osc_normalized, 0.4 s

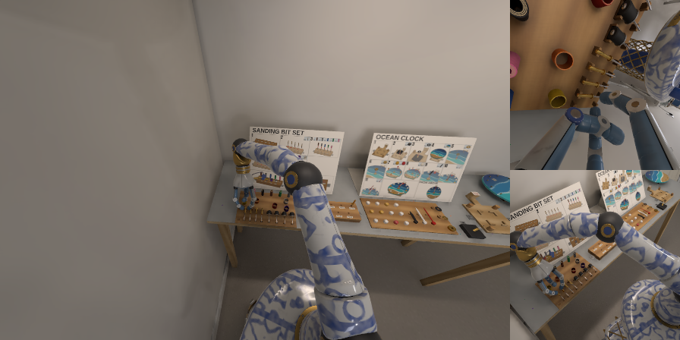R 372 359 902, -50 -26 -82, -83 -14 55, 25, tips 0 28 102, 14 8 147, -14 9 147. Base. Camera 15 180 1541, 64 25 -72, 36 -93 0

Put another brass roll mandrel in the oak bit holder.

[-0.004, 0.015, -0.054, 0.006, 0.024, 0.007, 0.64, 0.000, 0.000, 0.000, 0.000, 0.000, 0.000, 0.000, 0.000, 0.000, 0.000, 0.000, 0.000]
